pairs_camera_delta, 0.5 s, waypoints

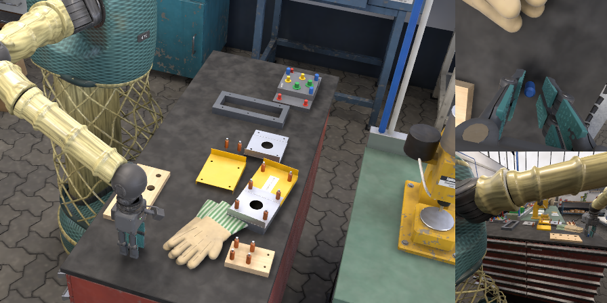R -254 251 1564, -7 78 62, -31 58 -75, 30. Base. Camera 1214, 7 -78 -62

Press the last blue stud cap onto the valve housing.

position x=+0 y=-1 z=+0 rotation rx=-0.2 ry=+0.2 rz=+0.4 grip=-30 | base forward=+0 left=+0 turn_left=+0.0
